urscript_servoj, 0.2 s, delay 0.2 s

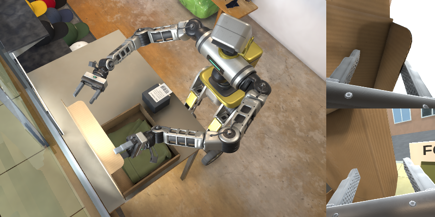R joints 54 44 -44 79 -83 14 -35, 690 -230 286, 87 49 0, 49 -87 -1, 75. L joints 97 23 -110 75 -20 -58 30, 726 124 384, 95 0 30, -30 0 95, 69. Torso joints 455. Base. Camera 825 475 1403, -32 -36 -88, -81 59 5
servoj([0.9387, 0.7692, -0.7749, 1.3735, -1.4406, 0.2451, -0.6136]) # right
rq_move(81) # right
servoj([1.7012, 0.4084, -1.9116, 1.3104, -0.3523, -1.0071, 0.5212]) # left
rq_move(94) # left
set_torso([0.455])
set_base([0.000, 0.000, 0.0000])

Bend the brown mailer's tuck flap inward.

servoj([0.9416, 0.7705, -0.7786, 1.3743, -1.4451, 0.2440, -0.6068]) # right
servoj([1.8109, 0.4799, -1.9172, 1.4800, -0.0974, -1.0033, 0.3593]) # left
rq_move(80) # left
